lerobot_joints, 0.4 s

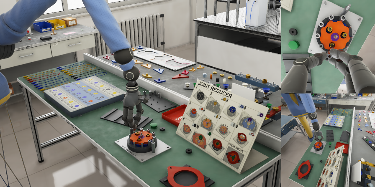R joints -9 132 -76 112 -3 20 -65, 167 -888 97, -3 0 -100, -96 29 3, 5, tips 0 -14 176, 15 14 177, -15 12 178. Torso joints 692. Base. Camera -1157 -1422 905, 85 32 -41, 32 -94 -6
{"j1.pos": -9.4, "j2.pos": 132.2, "j3.pos": -76.0, "j4.pos": 111.7, "j5.pos": -2.9, "j6.pos": 19.9, "j7.pos": -64.6, "grip.pos": 3, "thumb_x.pos": 0.0, "thumb_y.pos": -14.3, "thumb_z.pos": 176.0, "index_x.pos": 15.2, "index_y.pos": 13.7, "index_z.pos": 177.2, "middle_x.pos": -15.2, "middle_y.pos": 12.2, "middle_z.pos": 177.8, "t1.pos": 692.0, "forward.pos": 0.0, "left.pos": 0.0, "turn_left.pos": 0.0}

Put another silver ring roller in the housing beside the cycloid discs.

{"j1.pos": -8.2, "j2.pos": 130.7, "j3.pos": -77.5, "j4.pos": 109.2, "j5.pos": -1.3, "j6.pos": 24.2, "j7.pos": -65.4, "grip.pos": 2, "thumb_x.pos": 0.0, "thumb_y.pos": -13.1, "thumb_z.pos": 175.2, "index_x.pos": 15.2, "index_y.pos": 12.8, "index_z.pos": 177.0, "middle_x.pos": -15.2, "middle_y.pos": 10.4, "middle_z.pos": 176.7, "t1.pos": 692.0, "forward.pos": 0.0, "left.pos": 0.0, "turn_left.pos": 0.0}
